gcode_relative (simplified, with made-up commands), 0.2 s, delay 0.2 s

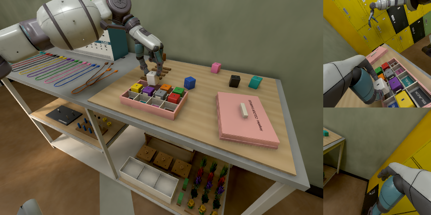R 635 -538 248, 0 0 -100, 100 0 0, 119, tips 21 -14 152, 30 130 154, 6 130 155. L 653 444 116, 3 -11 -99, -24 96 -12, 20, tips 22 -29 153, 23 -83 155, 9 -56 79. Base. Head 40 39. Camera 246 55 380, 59 50 -63, 64 -77 0

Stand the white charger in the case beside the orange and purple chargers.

T2 G91 G1 X0.9 Y-0.2 Z-5.9 A0.0 B0.0 C0.5 S5.1
